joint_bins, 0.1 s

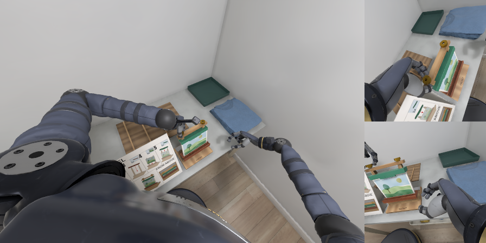R joints 28 33 -40 69 104 -60 -24, 498 -123 944, -44 62 -65, 82 58 0, 25, tips 16 27 124, 23 68 126, 7 67 125, -10 40 66, -22 39 60. L joints 59 52 -88 133 33 -83 102, 404 148 1042, -12 -19 -97, -95 -26 17, 29, tips 16 -25 124, 23 -68 125, 6 -69 125, -9 -40 61, -22 -39 55. Torso joints 886. Base. Head 22 55. Camera 117 28 1586, 53 22 -82, 38 -93 0

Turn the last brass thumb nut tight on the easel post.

128 128 128 128 128 128 128 67 128 128 128 128 128 128 128 128 128 128 128 128 128 128 128 129 114 132 118 143 101 165 81 128 128 128 128 128 128 128 127 128 128 128 129 128 128 128 128 128 128 128 128 128
